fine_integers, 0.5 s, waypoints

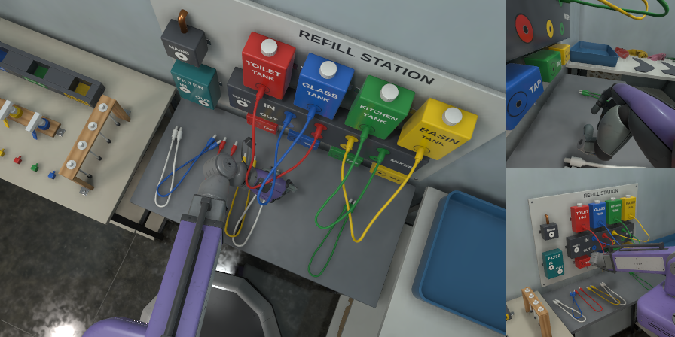R 597 -145 853, 44 -28 -85, -43 -90 7, 8, tips 17 29 104, 18 67 105, 7 36 86, -8 31 78, -18 32 70. Base. Camera 308 -129 2017, 25 6 -97, 23 -97 -1
59664,-14507,85321,27920,-5986,7535,756,1725,2883,10407,1761,6669,10538,658,3608,8625,-823,3139,7788,-1820,3220,7032,0,0,0

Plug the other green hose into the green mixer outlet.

58606,-32102,77697,27425,-8648,7254,724,1692,2802,10492,1768,6660,10496,654,3624,8620,-816,3078,7673,-1794,3231,7077,6,-1,1
